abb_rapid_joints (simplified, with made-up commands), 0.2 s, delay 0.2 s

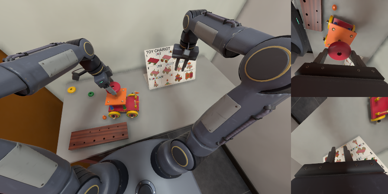R joints -11 10 -18 85 -17 83 24, 430 -334 272, 0 0 -100, 49 87 0, 26. L joints -35 24 -13 91 0 67 -66, 441 36 235, 1 -26 -97, 100 2 1, 77. Torso joints 487. Base. Camera 41 -22 670, 54 -17 -82, -29 -96 0
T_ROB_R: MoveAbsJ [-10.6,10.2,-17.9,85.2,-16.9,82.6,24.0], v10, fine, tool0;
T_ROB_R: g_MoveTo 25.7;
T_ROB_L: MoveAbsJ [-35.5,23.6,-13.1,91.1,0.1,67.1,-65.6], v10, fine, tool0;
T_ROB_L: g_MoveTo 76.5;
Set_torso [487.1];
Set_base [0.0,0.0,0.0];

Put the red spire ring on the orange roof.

T_ROB_L: MoveAbsJ [-35.4,23.8,-13.0,91.9,0.4,66.0,-65.4], v20, fine, tool0;
T_ROB_L: g_MoveTo 64.4;
